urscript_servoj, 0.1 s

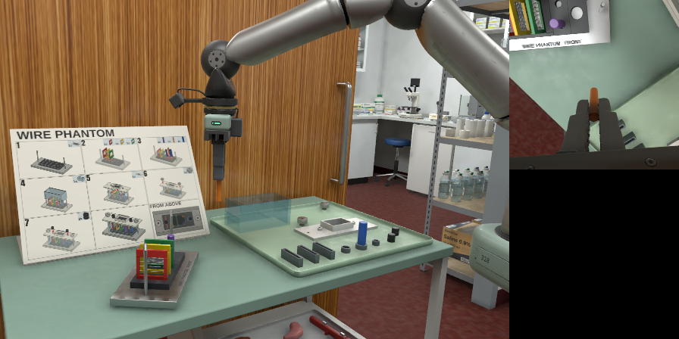R joints 23 42 4 73 -3 66 -5, 621 -224 1062, 0 0 -100, -24 -97 0, 9. Torso joints 590. Base. Camera 739 643 1242, -21 -96 -19, -98 21 4
servoj([0.4052, 0.7264, 0.0638, 1.2706, -0.0490, 1.1498, -0.0943])
rq_move(235)
set_torso([0.590])
set_base([0.000, 0.000, 0.0000])

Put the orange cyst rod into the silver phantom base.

servoj([0.3589, 0.8702, 0.0617, 1.0226, -0.0517, 1.2478, -0.0602])
rq_move(255)
